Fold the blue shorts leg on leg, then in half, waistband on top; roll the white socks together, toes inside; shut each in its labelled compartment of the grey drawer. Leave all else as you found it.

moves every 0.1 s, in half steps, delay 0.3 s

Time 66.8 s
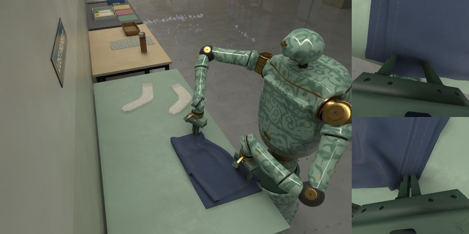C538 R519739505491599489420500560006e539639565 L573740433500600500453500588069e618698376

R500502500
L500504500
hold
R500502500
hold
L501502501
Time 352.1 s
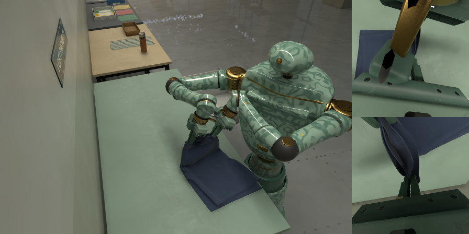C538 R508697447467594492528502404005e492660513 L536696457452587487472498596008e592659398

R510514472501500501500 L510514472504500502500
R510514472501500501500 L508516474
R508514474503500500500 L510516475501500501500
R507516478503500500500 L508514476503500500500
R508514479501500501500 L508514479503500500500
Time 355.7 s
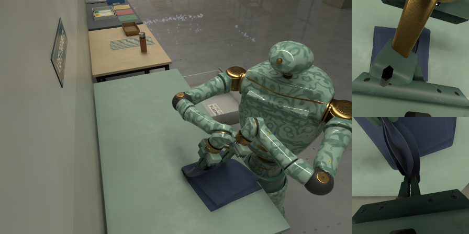C538 R518707419463593503530515406005e501661479 L545707430448586497470485594008e617676374

R506492492 L506494492499496501500
R508498490500498500500 L506498492
R508502490503498500500 L506502492503498500500
R508506488504498502500 L506506489506498500500
R508510485504498502500 L508510488504500502500
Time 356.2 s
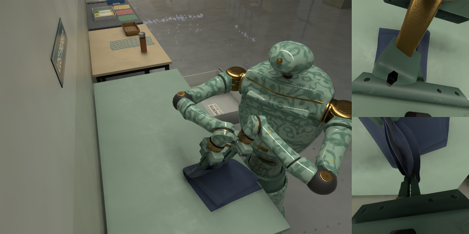C538 R519704416463593501532514406005e501659477 L547704427448585495468486594008e617672372

R509514483504498502500 L509514486504500502500
R509518483504498502500 L509518483506498503500
R509520483504498502500 L508520482506498503500e531534496
R509520483504498502500 L509520483504498502500e529530496
R508520485504498502500 L508520485504498502500
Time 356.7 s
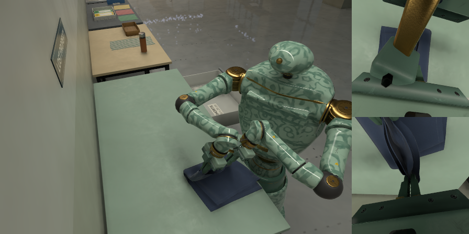C538 R521707412462592505534518408005e505660472 L549707424447585498467482593008e622676370

R508520485504500502500 L508520488504498502500
R506520486504500502500 L508520488504498502500
R508520488504498502500 L506520489506500503500
R506518489503498503500 L506518489506500503500
R506518489504498504500 L506518489504500502500
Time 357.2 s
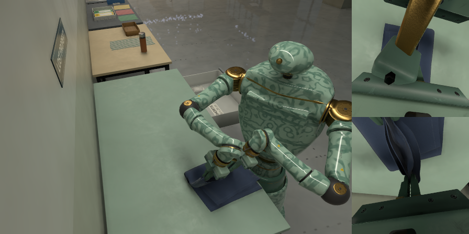C538 R523713408461592508534523409005e509664467 L551713419446584501466477591008e630683369

R505518490506500503500 L506518492504500502500
R505518490504500502500 L505518493504498502500
R505518493504498502500 L505518493504498502500
R505518493 L505518493504500502500
R505518493504500502500 L505518493506500503500
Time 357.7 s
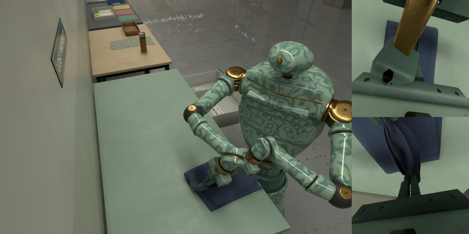C538 R524719404459590512534528410005e514667462 L552719416445583504466473590008e637688369

R505516493504500502500 L503518492506500503500
R503518494504500502500e516520494 L505518493504500502500
R503518494 L503518494504500502500
R503516494503498503500 L503516494504498502500
R502516496504498502500 L503516497504498502500
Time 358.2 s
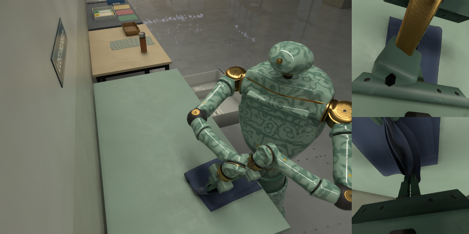C538 R526724402457589515534532411005e518671459 L553724414443582508467468589008e643691369

L501510499
R500502500
hold
hold
R504504499501500501500 L501504499
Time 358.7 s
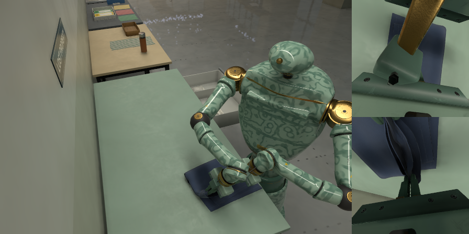C538 R526728401457588517534534413005e521675458 L553728413442581509466466588008e647694370

R504508496 L503508497503500500500
R503512494504500502500 L504510496504500502500
R503512494504500502500 L503512494504500502500
R503512497504500502500 L503514494504502502500
R503514497504500502500 L503514497506500500500
R502514496 L503514497504500502500
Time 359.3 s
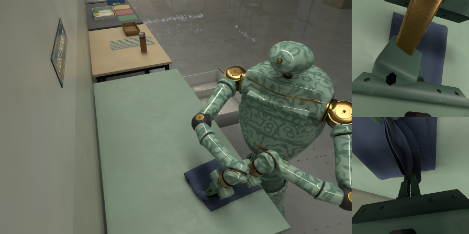C538 R526730400456588519534536413005e523676456 L554730412442581511466464587008e648695370

R502514496501500501500 L502514496
R503514497 L502514496
R502512496 L503514497
R502512496 L501514499
R501510499 L501512499
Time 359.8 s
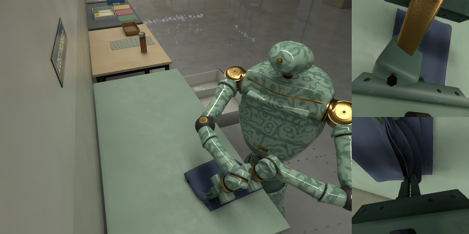C538 R527733399455587521533538414005e527678454 L554733411441580513467461586008e652696370

R500506500
L501504501501500499500
hold
hold
hold
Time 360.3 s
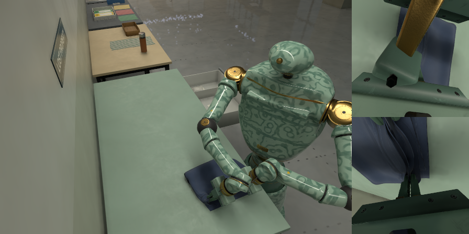C538 R527737398455587522533539414005e529680454 L555737410441580513467461586008e653697371

R500500500500500500510 L500500503500500500510
R500500500496500498504 L500500500494500497503
R501500499492500497500 L499500499490500495500
R500500500489500497500 L499500499489500497500
R500500497488500495507 L500500497488500495506
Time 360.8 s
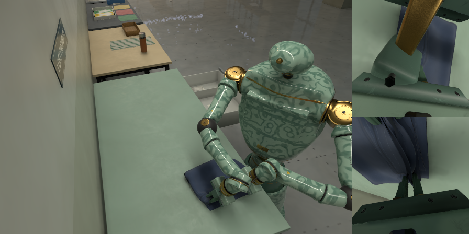C538 R527737398455587521533538414015e529680454 L555737410442580513467462586018e653698371

R500500497488502495500 L501500499486500494500
R501500499488502495504 L501500499486500494509
R501500499486500494500 L501500499486500496500
R503500497486500494504 L501500499486500496504
R502500496485500495500 L501500499486500494500
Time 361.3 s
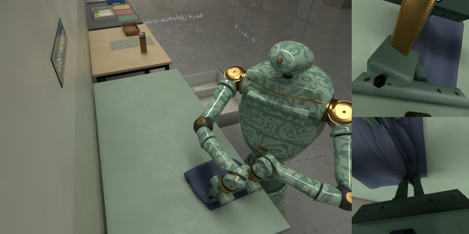C538 R527737397459590512534527410019e525681457 L555737409446584504465474590020e649697371

R502500496486500496507 L502500496486500494509
R500498497489500497500 L502498496488500495500
R503498497492500497509 L502498496492500497509
R503500497493500495500 L502498496493500498500
R503500494494500497508 L503500494493500498509
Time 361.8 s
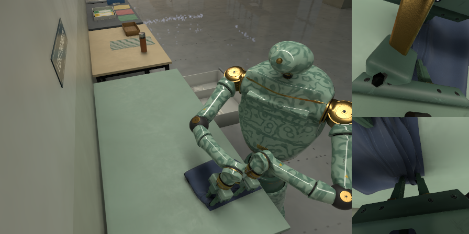C538 R528738396463593499535513407030e521684462 L555738408450586492465487593033e644696372

R503498492493500498500 L505500493494500497500
R505498490493500498507 L505498490494500497508
R503498492496500498500 L505498490
R503498492496500498506 L505500490496498498507
R505498490494500497500 L505498490494498497500
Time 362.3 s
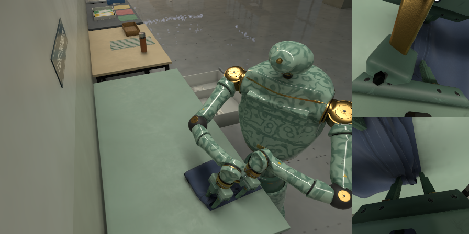C538 R528737394466594494535507407047e519685464 L556737407451587487464494593051e642696372

R505498493496500498500 L505498490496500498500
R503498497497500500500
R501500499
R500500500
hold
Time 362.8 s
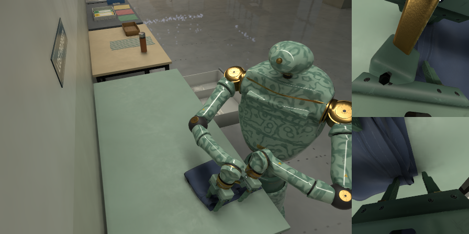C538 R529737392467594490535502406060e520685464 L557737404453587483464498593066e643695371

R501496501 L500496500
R501482501 L500482500
R500468503 L500468503
R498464504 L500466506
R498470504 L500470506499500499500
R498478507500498497500 L501478507499498493500
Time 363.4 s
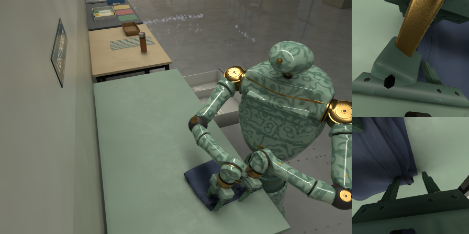C538 R530736392468594489535501406060e519684464 L557736403453587483464498593066e642694371

R497484508497496494500 L501486510501496486497
R494488511497496494500 L501488516502496485500
R492490515499496493500 L500490521504496483500
R492490518499496493500 L502490526502496482500
R489492521498498491500 L501490528501498483500
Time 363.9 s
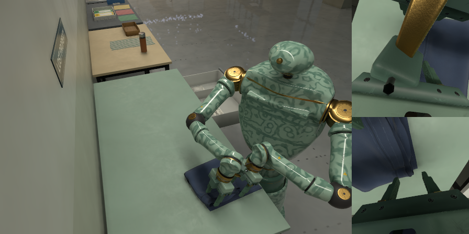C538 R529728393470594488537500407060e516681466 L557729405458589483462500593063e637690370

R485492525498498491500 L501492534501496483500
R482492527499496493500 L501492540502496482497
R479494530499496493500 L501492543504496483500
R477494531499496493500 L500494545502496485500
R476496533499496493500 L500494548502496485500
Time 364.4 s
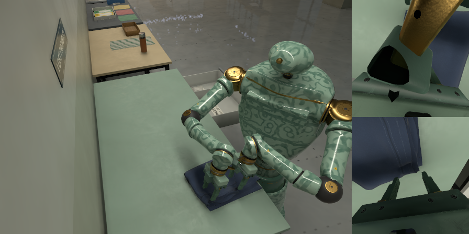C538 R526726398476596485539496408060e510681473 L557726411472594483460504592063e625684372

R474496534499498493500 L499494550502496485500
R473496535499498493500 L500496551502498485500
R474498537499496493500e485508546 L499498552502498485497
R474498537497496494500 L499498552504496486500
R476498533499498496500 L500498548502496487500
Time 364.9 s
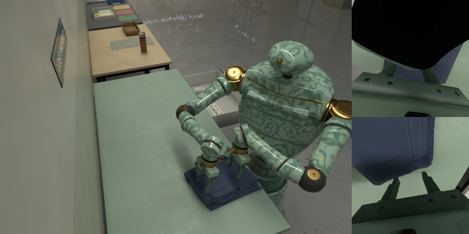C538 R519725407484597483542491410060e504682484 L557725425489598485457509590060e611676379

R486500521 L500498530
R495500507
R500498500500500500500
hold
hold
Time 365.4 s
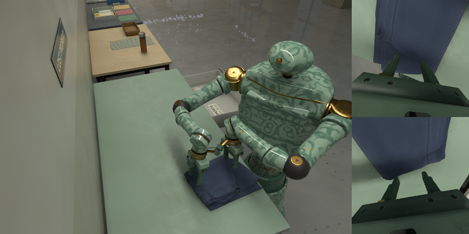C538 R513724415489598481544488411060e501683495 L557725437501599486456513589057e601671388

L501500501 B496495500
B490487500
B484479500
R500498506 B479473500
B476470500
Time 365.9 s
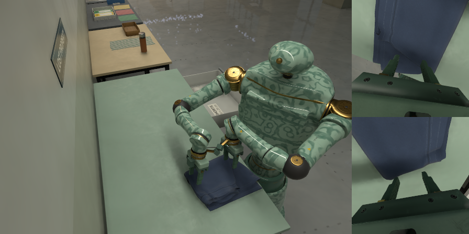C538 R512725416489598481544488411060e500682496 L557725438501599486456513589057e601671389

B476470500
B479473500
B484479500
B490487500
hold
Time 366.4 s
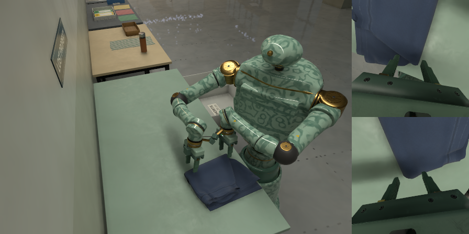C538 R509724435489598481544488411060e497682514 L553725457501599486456513589057e598672407

hold
hold
hold
hold
hold
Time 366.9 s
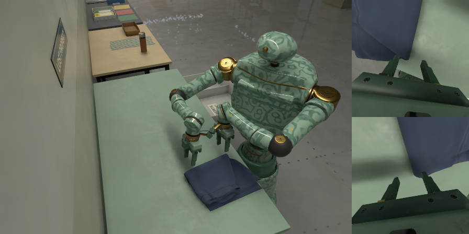C538 R508724442490598481544488411060e495683522 L552725464501599486456513589057e596671414

hold
hold
hold
R502504496500500500497 L500504494
R505508490 L499508490
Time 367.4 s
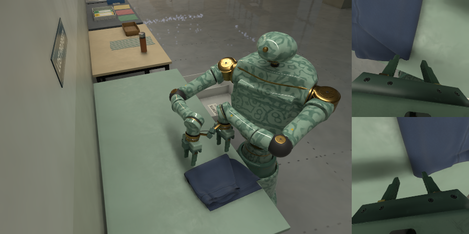C538 R508724442489598481544488411060e495682522 L552725464501599486456513589057e596671414

R506510489 L499510487
R505510490 L499512487500500500497
R505512490 L498514489
R505512490500500500497 L498514489
R503514492 L499512490
R505514493 L500514492
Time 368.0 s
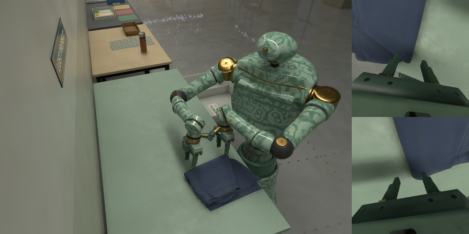C538 R508727440490598481544488411057e497684520 L551727462501599486456513589057e598674413

R503514494 L500516494
R502514496 L499516496
R501514499499500499500 L499516499
R500516500 L500516500
R500516500 L501516501
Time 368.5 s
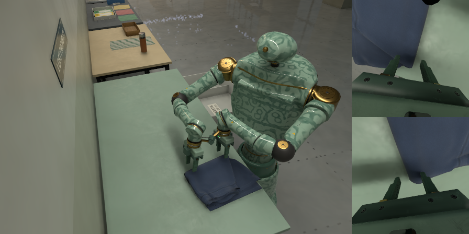C538 R509731438490598482544488411054e498686518 L551731459501599486456513589054e600677412

R503516500 L501514501
R503516500 L501514501e507518505
R501516501 L501516501
R501514501 L500516500
R500512500 L500514500
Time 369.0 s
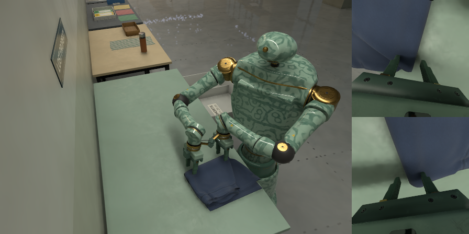C538 R509736437490598481544487411054e500689518 L551736459501599486456513589054e600680413

R500508500 L500508500
hold
hold
hold
hold
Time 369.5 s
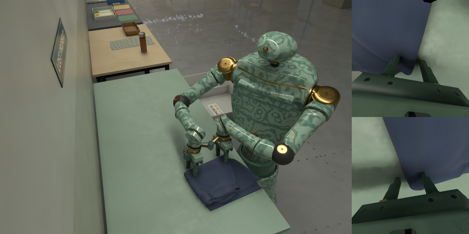C538 R509739437490598481544487411053e501690518 L551740459501599486456513589054e602684414

R500502500 L503502500
R500504500
L500502500
R501502501 L500502500
R501502501 L501504501
R500504500
L500502500
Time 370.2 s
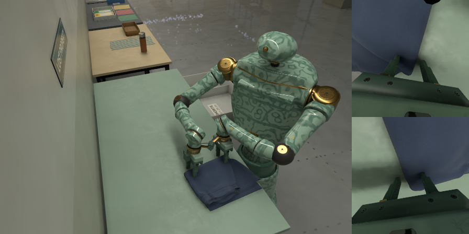C538 R509740437490598481544487411053e501691519 L551740459501599486456513589054e602684414

hold
R500502500 L500504500
R500504500
hold
hold
R500502500500502500495 L501504499500500500494
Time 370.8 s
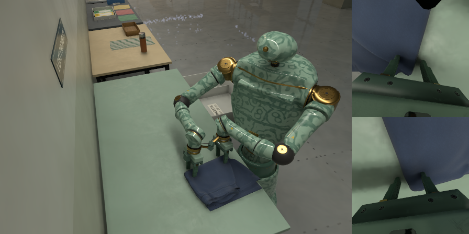C538 R509740437490598481544487411053e501691519 L551740459501599486456513589054e602684414

R501502499
R501504499500500500496 L503504497499500499497
R503504497497500500500 L503504497
R501504499497500500496 L503504497499500499496
R502504496499500499500 L502504496
R502504496499500499496 L502504496499500499496
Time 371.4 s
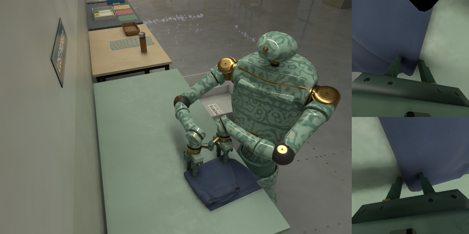C538 R510740437490598480543486411045e501691519 L551740458501599485457514589045e602684414

R502504496 L503504494497500500500
R502504496499500499495 L502504496497500500495
L503504494497500497500
R502504496497500500497 L503504494497500497496
R502504496496500498500 L503504494496498498500
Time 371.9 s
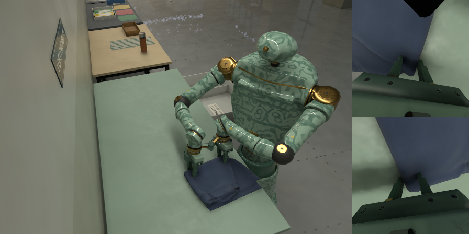C538 R510740436491597478543484411037e501692519 L551740458502599483457516589038e601683414

R502504496496500498495 L503504494496498498495
R502504496496500498500 L503504494496500498500
R503504494497500497495 L503504494496500498496
R503504494496500498500 L503504494494500497500
R503506494494500497495 L505504493494500497495
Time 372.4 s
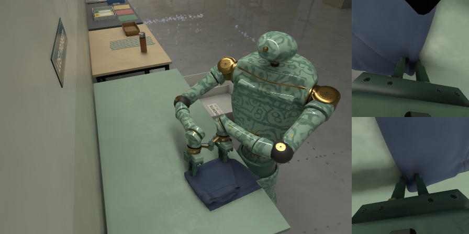C538 R510740435493596474543480412027e501692520 L552740457504598480457520588026e600682415

R502504496493500495500 L503504494494500497500
R502504496493500495495 L503506494493500495495
R503504494492500497500 L505504493492500494500
R503504494492500497494 L505506493492500494495
R502504496490500495500 L503504494489500494500
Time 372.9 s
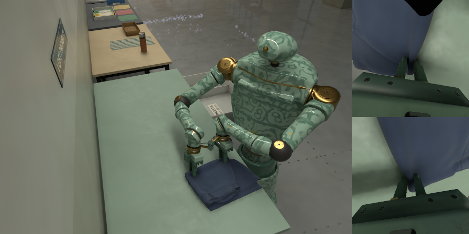C538 R511740434495595470542475413019e501693522 L552740456505597475457525587019e598680416

R500506494489500494493 L503504494489500494493
R502504496493500495493 L503504494493500495494
R499508499
R499508499500500500500
R499506499
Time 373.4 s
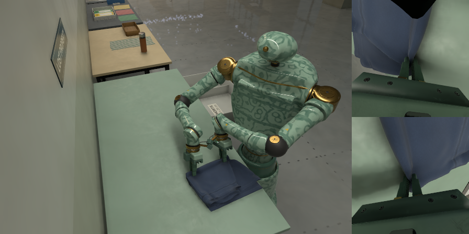C538 R512740433499592462541466416009e501695526 L553740455510594467459534584009e594676419

hold
R499506499 L501504499
R497504500
hold
L501506499
hold
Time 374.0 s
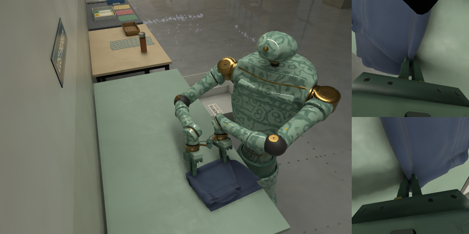C538 R512739433500591460541463417008e501695526 L553740454511593465460537584008e594676419

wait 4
R499504499 L501504499
R499500499504502502500 L503498497503498500500
R499494499506502503500 L502492496506498503500
R499488496506502503500 L503488494506498503500
R502484496508500503500 L504486496506500503500
R502482496508500503500 L503484497506500503500
R503482494506500503500 L503482494506500503500
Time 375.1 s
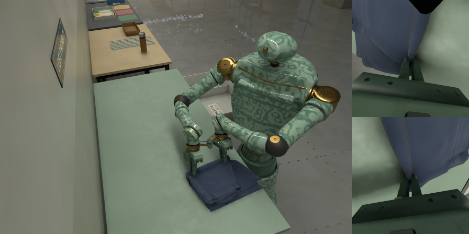C538 R512738433499592461541465416008e501694525 L553739454510594467459535584008e595676418

R502482493506500503500 L503482494507500502500
R503482494507500505500 L504482496507500502500
R503480494507500505500 L504482496507500505500
R503482494507500505500 L503482494507500505500
R502482493507500505500 L505482493507498502500
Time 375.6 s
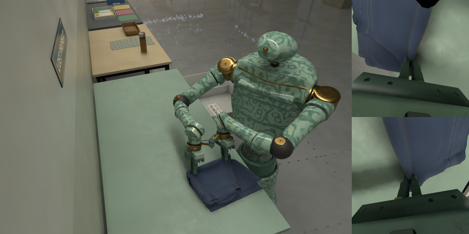C538 R512734432497594467542472414007e500691520 L554734453508596472458529586008e597673413

R505482493507500502500 L505482493507498502500
R505482493506500503500 L503482494506500503500
R503484494506500503500 L504482496506500503500e514504485
R503484494506500503500 L506484495507500502500e516504485
R503484492506500503500 L505486493507500502500e515500487
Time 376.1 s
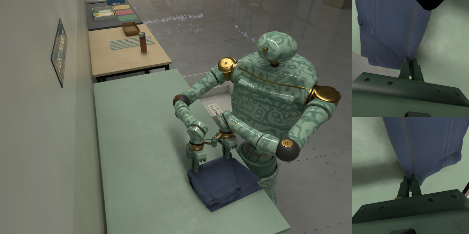C538 R513729430494596474543479412007e500687514 L555729451505598478456522587008e601672409

R505484493506500503500 L505484493506500503500
R503488494506500503500 L504486496506500503500
hold
hold
hold
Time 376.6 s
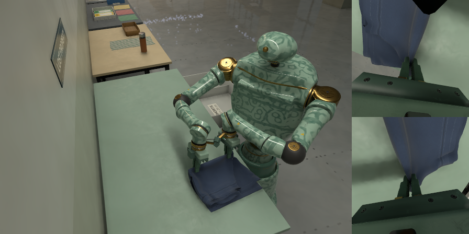C538 R514724428491597480543485411007e501683508 L556724449502599485456514589008e605671405

R504488496501500501500 L504488496
R508478490 L508478490501500501500
R508474488503500503500 L509474486504500502500
R508474488 L508474485
R508472485504500502500 L508474488503500500500
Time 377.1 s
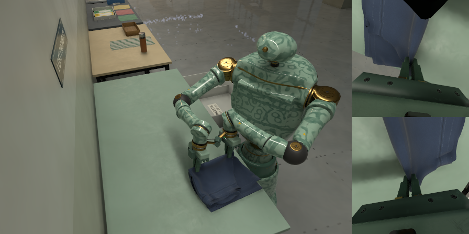C538 R515722427490598481544487411007e501681506 L556722448501599486456513589008e606670403

R506472486 L508472488503500500500
R509470486501500501500 L508470485504498502500
R509470486503498503500 L508470485
R508470485 L509470486501500501500e515488487
R509468483504500502500 L509468483504500502500
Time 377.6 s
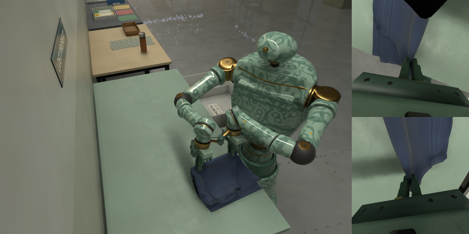C538 R517716423489598484544490411007e502675500 L558716444500599488456511589008e610665399

R511468485504500502500 L509468483
R509468483503498503500 L509470483503500500500
R508468485503500503500 L509470486503500503500
R509468483503500503500 L509470486
R509470483 L509468483503500500500
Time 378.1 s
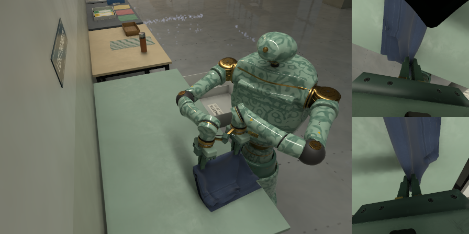C538 R519707418487598487545494411007e505668494 L560707439499600492455507589008e614661395

R508470485501500501500 L509468483503498500500
R508470485504500502500 L508470485504498502500
R509472486 L509472486
R509472486501500501500 L509474486503500500500e515492492
R506474486501500501500 L508474485501500501500
